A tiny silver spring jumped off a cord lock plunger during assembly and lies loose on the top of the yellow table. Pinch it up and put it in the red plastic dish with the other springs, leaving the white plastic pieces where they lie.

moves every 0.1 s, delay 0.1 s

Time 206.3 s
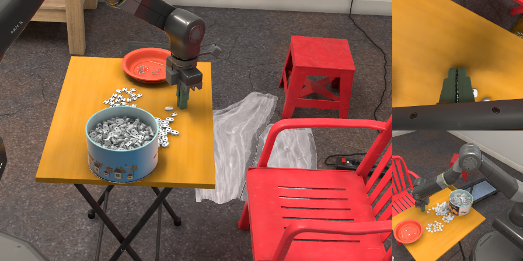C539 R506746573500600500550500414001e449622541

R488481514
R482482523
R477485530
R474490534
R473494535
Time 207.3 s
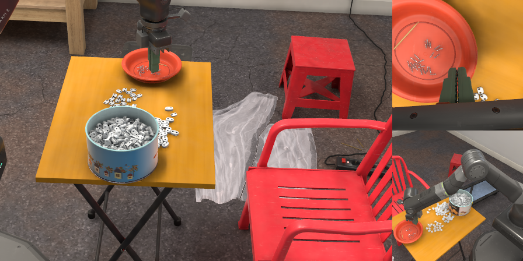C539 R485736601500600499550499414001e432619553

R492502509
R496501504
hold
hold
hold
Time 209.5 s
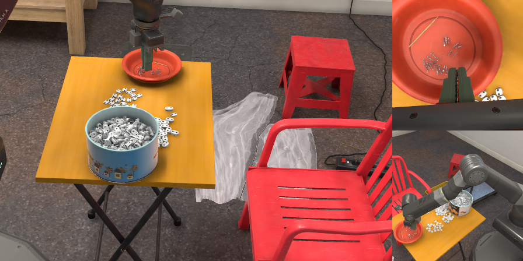C539 R481740607500600500550500414001e430623556

R500510499
R500506499
hold
hold
hold
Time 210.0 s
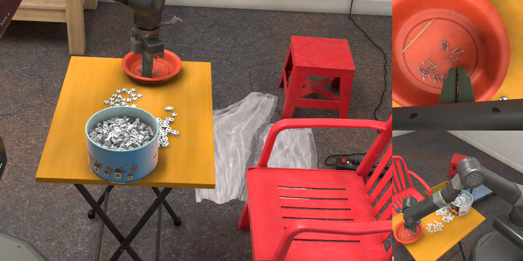C539 R481745607500600500550500414001e431626557

hold
R499499499500500500510
R499499499500500500508
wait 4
R500497500
R500491500
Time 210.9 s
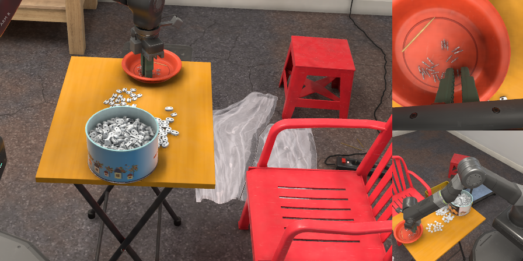C539 R481745607500600500550500414009e431626557

R500482499
R499471499
R499462499500500500540
R500457500500500500540
R500459499500500500540
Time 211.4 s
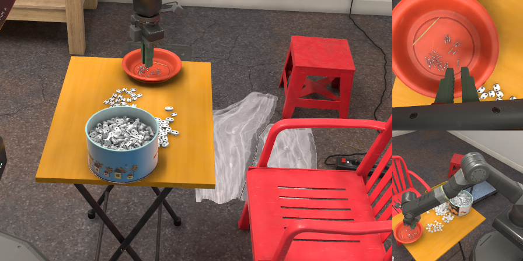C539 R481733607500600500550500414009e429619554

R500469499500500500540
R499480499500500500525
hold
hold
R500500500
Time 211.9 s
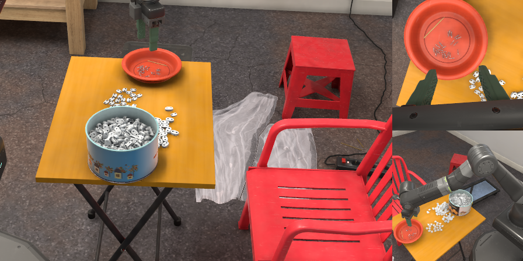C539 R481719607500600500550500414060e426611550

hold
R500499499
hold
hold
hold
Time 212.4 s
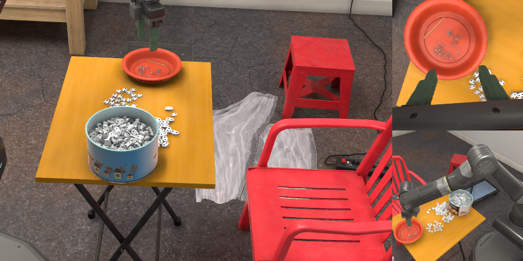C539 R481719607500600500550500414060e427611550

hold
hold
hold
hold
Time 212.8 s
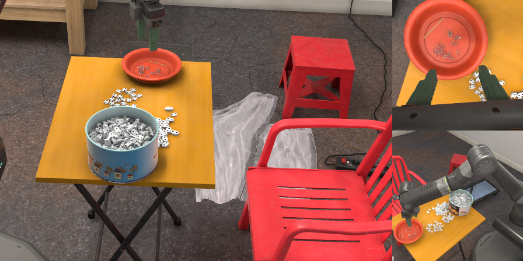C539 R481719607500600500550500414060e427611550

hold
hold
hold
hold
hold
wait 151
done
